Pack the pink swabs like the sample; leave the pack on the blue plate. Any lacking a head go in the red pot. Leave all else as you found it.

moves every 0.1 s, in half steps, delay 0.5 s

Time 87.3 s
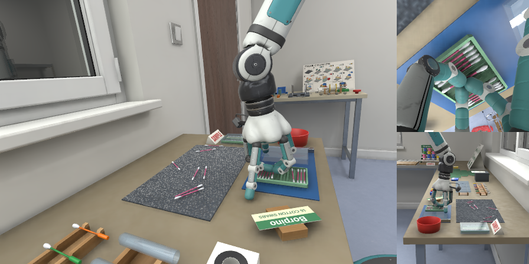C515 R542560361518598501588484455001t500493632i607465635m507506634r494506633l393465634e592416356

hold
R502494500t500499500
R500488502
R486482505500500502500
R463478511500502504500
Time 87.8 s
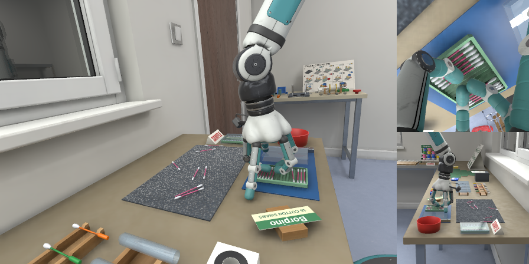C515 R542560361518598501588484455011t500486632i609465633m508511632r492511632l393465634e592416356

R432480521499504508500
R405486529499504512500
R391494531501504514500
R385498533501504514500
R387504533501504514500
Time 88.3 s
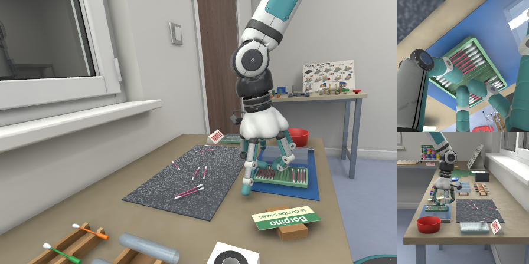C515 R538557362517599500588485455013t500485632i609465633m509511633r492511632l393465634e592416357

R397512532501504514500
R424522522499502510500
R453528514499502508500
R479518506
R496504502
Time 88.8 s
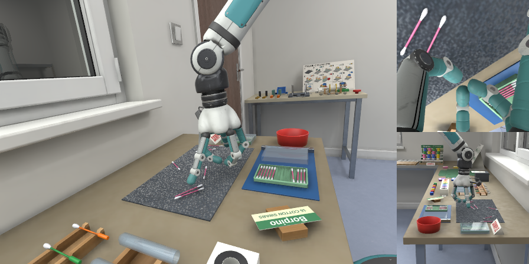C515 R508556370506600500587495451013t500485632i609465633m509511633r492511632l393465634e581427361

hold
hold
R502510498
R502518498502500502500
R502512500
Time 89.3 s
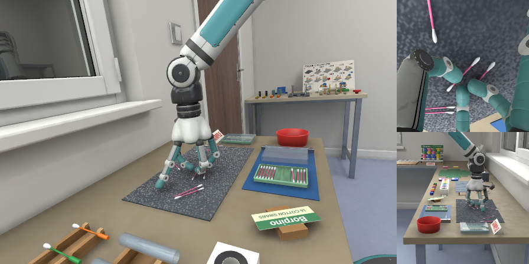C515 R495561374500600500587499450013t500485632i609465633m509511633r492511632l393465634e575435363

R502502500l496499496
Rm500501501l495498496
Rl495498495
Rm501502502l495498495
Rm501503502l496499496
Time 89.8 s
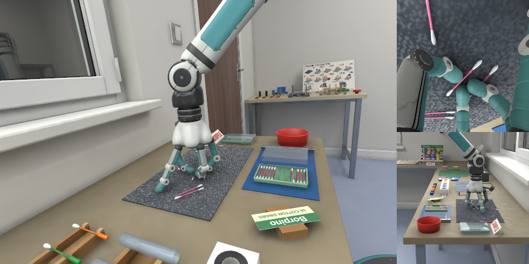C515 R495563374499600500587501450012t500485632i609465633m508511632r492511632l393465634e574436363

Rl498500498
Rm501503503
Rm501503503
Rt500501500i504498496m500502502r501499500
Rt500505500m498498501r503496500
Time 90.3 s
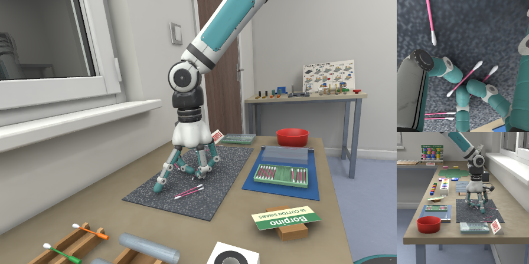C515 R495563374499600500587501450012t500485632i609465633m508510631r492512632l388463630e574436363

hold
Rt500505500m498497501r503496500
Rt500505500m497498501r503496500
Rt500505500m497498501r504496501
R504500500t500501500m496497502r502499500
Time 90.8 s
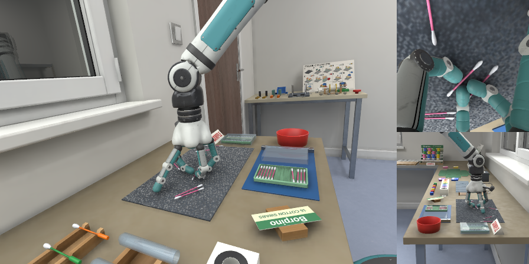C515 R495563374499600501587501450010t500487632i610464632m508510632r492511633l387464629e574436363

R504494500m498501500
R506486500t500501499i501500499r501499498l502500502
R518470495500500498500t500502499m498501498r503498498
R539456491500500496500t500502499i500500499l503501503
R570460482499498492500i501500499
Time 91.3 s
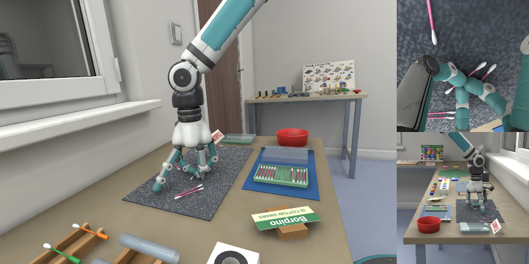C515 R495563374499600500587501450000t500493633i611464631m507506634r494506634l387464629e574436363

R601472472499498488500
R617486467499498488500
R623494466499496486500
R623502466499496486500
R615508467499496486500
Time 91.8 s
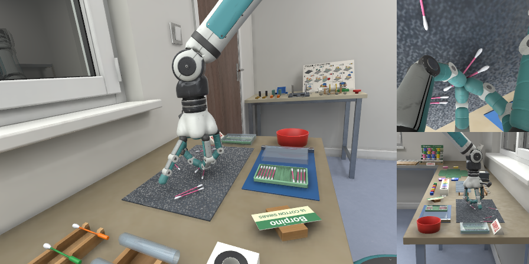C515 R504556371503600500587498451000t500493633i608465633m507506633r494506634l389464631e580428361

R588514477499496488500
R557518485
R529512492500500496500
hold
hold
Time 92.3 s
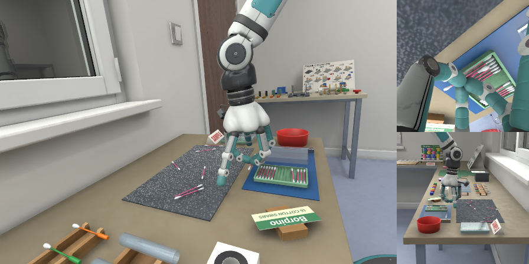C515 R536555362514599500587487453000t500493633i608465633m507506633r494506634l390465632e593415357

R500506502500494500500
R500512504500492500500
R502510502500494500500
hold
hold
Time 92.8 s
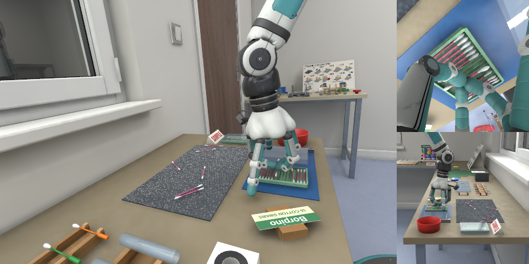C515 R544558360518598500587484454000t500493633i608465633m507506633r494506634l390465632e594415356

hold
Ri504499497r502499498
Rt500497500m500502499r500502498l499499499
Rt500494500i504499496m501505500r498505499l498499498
Rt500493500m502505500r498505499l497499497
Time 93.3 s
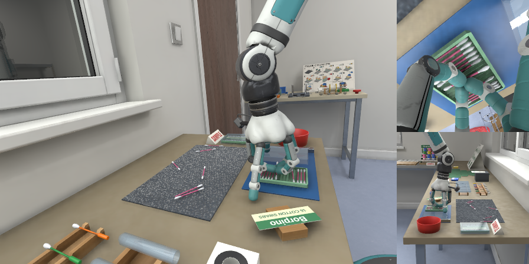C515 R544560360518598501589484458000t500493633i608465633m507506633r494506634l390465632e592416356

hold
Rt500497500i501499499m501502500
hold
hold
R502496500
R502492500
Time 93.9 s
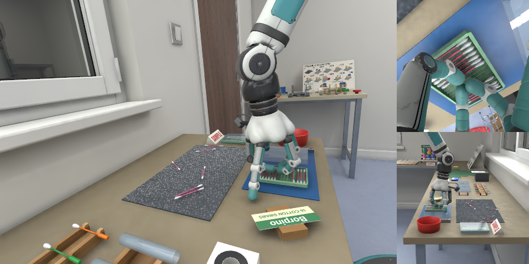C515 R544560360518598501589484458010t500487633i612464630m508510633r492510633l388464630e593416356

R502486500
R502482500
R499482508500504502500
R491486517500510502500
R477490534500522504500
R461494555500538506500
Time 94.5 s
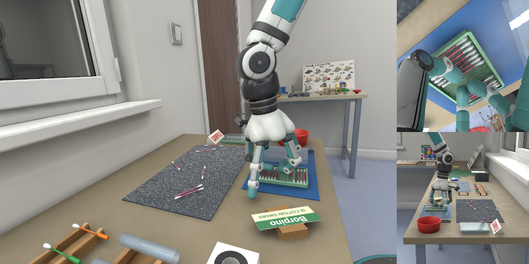C515 R544558360518598501589484458013t500485633i613463629m509511633r492511633l387463629e593415356

R448494578501552508500
R438494593501562508500
R432494601503566508500
R430496603505568508500
R430500603505568508500
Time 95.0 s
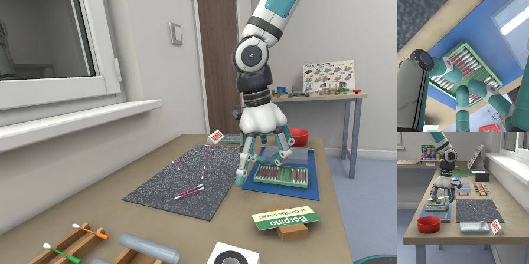C515 R538555368515599498581487443013t500485633i613463629m509511633r492511633l387463629e594415360

R430502603507566509500
R436506595509562507500
R443510582507556507500
R457516563506542504500
R473522540506526502500
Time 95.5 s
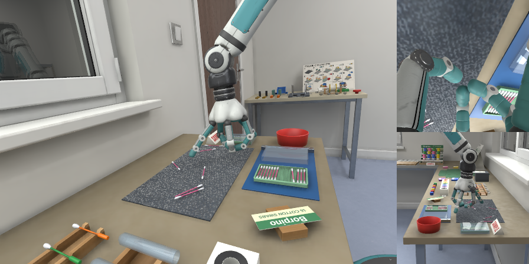C515 R519555395505600494532493406013t500485633i613463629m509511633r492511633l387463629e587424374

R486518521504514502500
R495508508502506502500
hold
hold
hold
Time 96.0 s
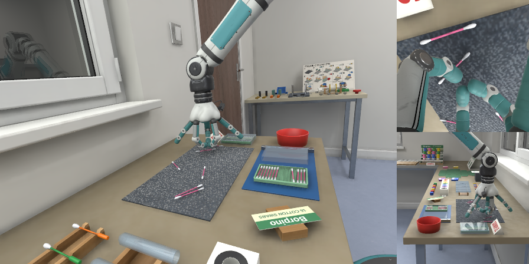C515 R504559415500600499487499401013t500485633i613463629m509511633r492511633l387463629e580436382

hold
R502508498
R502518498500498500500
R500514500
R500504500
hold
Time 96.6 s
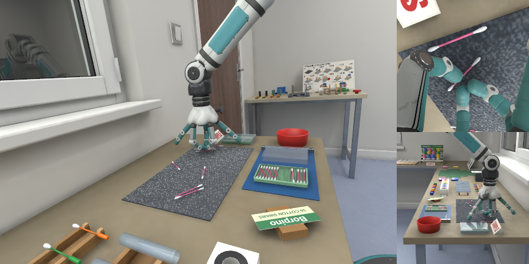C515 R503560416499600500484500401013t500485633i613463629m509511633r492511633l387463629e579437383

hold
Rt500503500m498497500r502497500
Rt500505500m497496500r503496500
hold
Rt500505500m497496500r503496500
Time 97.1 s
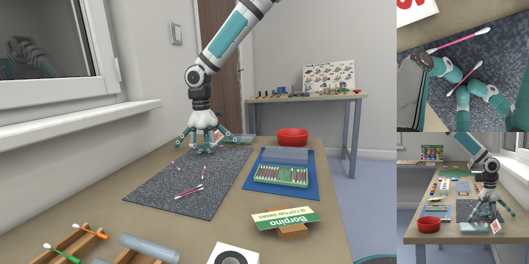C515 R503563416500600500485500401013t500485632i613463629m508511632r492511632l387463629e578439383

Rt500505500m496496500r504496500
Rt500505500m496496501r504496501
R504496502t500500499m498500499r502499499l501500501
R504490500i498501502l502500502
R506478494500496500500t500502498i497501502m497499497r503498497l503501503
R513464485498490500500i497501503
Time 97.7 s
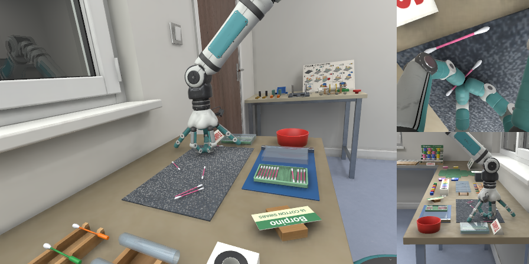C515 R503563416500600500485500401003t500491633i613463629m507507633r493507633l387463629e578439383

R529464466496480498500
R545470445496466498500
R558480422494450496500l501500501
R570486407493440493500i500500499
R576490400493436493500
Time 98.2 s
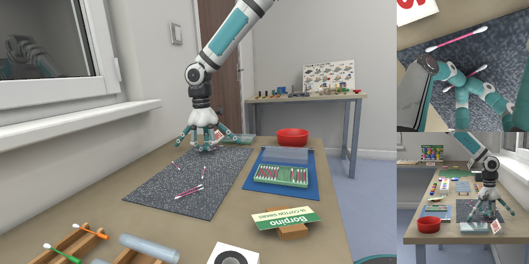C515 R504560415500600500488500401001t500493632i611464631m507506633r494506634l389464631e580435382

R577494396494434494500
R577500396495434492500
R578502398495434490500l499500499
R574504406497440490500
R565506415497448492500
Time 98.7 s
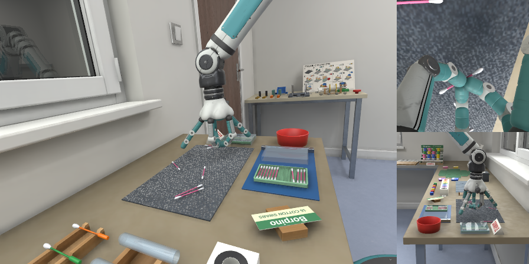C515 R519554395505600496530495405000t500493633i609464632m507506634r494506634l390464632e589422372

R549512434499458492500l501500501
R531514458498472494500
R518514479498486498500
Rl499500499
hold
